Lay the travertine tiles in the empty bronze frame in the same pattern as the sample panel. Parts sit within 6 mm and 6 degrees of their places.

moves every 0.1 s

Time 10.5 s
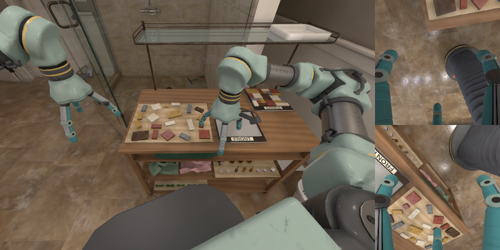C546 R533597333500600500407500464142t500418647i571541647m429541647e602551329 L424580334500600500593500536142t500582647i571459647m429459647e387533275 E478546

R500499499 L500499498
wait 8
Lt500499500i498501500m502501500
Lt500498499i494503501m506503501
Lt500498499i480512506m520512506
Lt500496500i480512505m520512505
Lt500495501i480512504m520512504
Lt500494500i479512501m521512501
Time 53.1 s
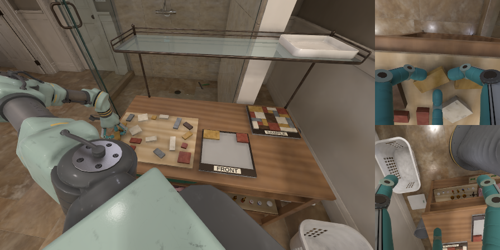C546 R610597238500600500433500574142t500418647i571541647m429541647e632551173 L406651379500600500458500591038t500527633i523486632m477486633e394549324 E547546

Lm504502500
Lt500497500i496502500m504502500
Lt500501500i499500500m501501500
Lt500499499i496502498m504502498
Lt500498497i494503496m506503496
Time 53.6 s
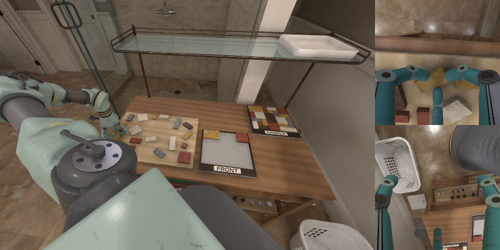C546 R610597238500600500433500574142t500418647i571541647m429541647e632551173 L405651379500600500458500591031t500523632i521489633m479489633e394549324 E547546

Lt500498498
L500498499
L500497499
L500492499
L501485498
L507479498500503500500
L517476497500506500500
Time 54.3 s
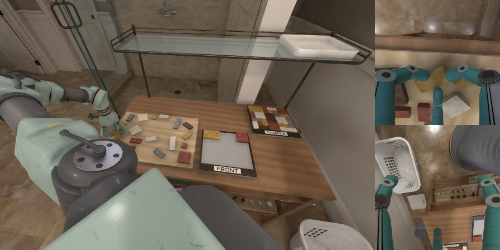C546 R610597238500600500433500574142t500418647i571541647m429541647e632551173 L406647379500600500459500591031t500524632i521489632m479489633e393547322 E547546

L535480495500513500500
L553486493500519500500
L570493491500525500500
L580497491500528500500e515509523
L584498490500530500500
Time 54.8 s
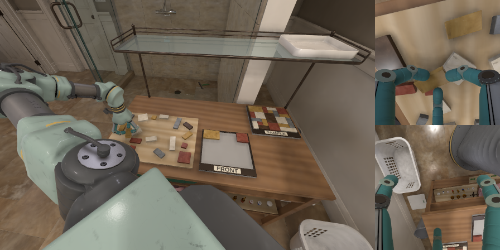C546 R611597238500600500433500574142t500418647i571541647m429541647e632551173 L428642376499600500485500599031t500524632i521489632m479489633e396546326 E547546

L585498490500530500500
L585498490500530499500
L585499489500530499500
L585499490500530499500
L585498489500530500500
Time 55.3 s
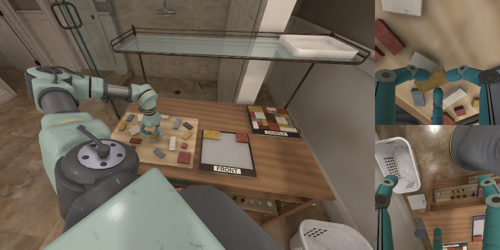C546 R610597238500600500433500574142t500418647i571541647m429541647e631551173 L464642372500600500530500595031t500524632i521489632m479489633e408554341 E547546

L585498490500530500500
L585498490500531500500
L585498490500531499500e567524535
L585498490500530499500e573518532
L585498490500530500500
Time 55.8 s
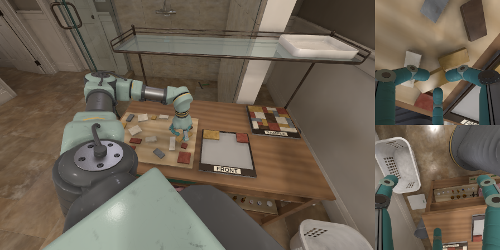C546 R610597238500600500433500574142t500418647i571541647m429541647e631551172 L501642368500600500569500573031t500524632i521489632m479489633e434565356 E547546

L585498490501530500500
L584499489501530500500
L584499489500530499500
L584498490500530499500
L585498490500530500500
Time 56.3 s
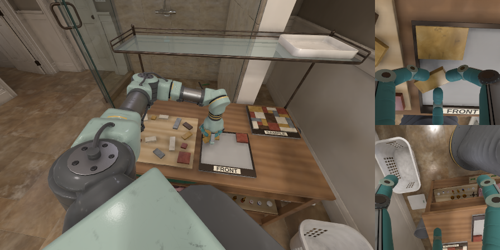C546 R610597238500600500433500574142t500418647i571541647m429541647e631551172 L537642363500600500593500536031t500524632i521489632m479489633e468569362 E547546

L585498490501530500500
L583498490501530500500
L575498491500527499500
L563499492500523499500
L544504494500517499500
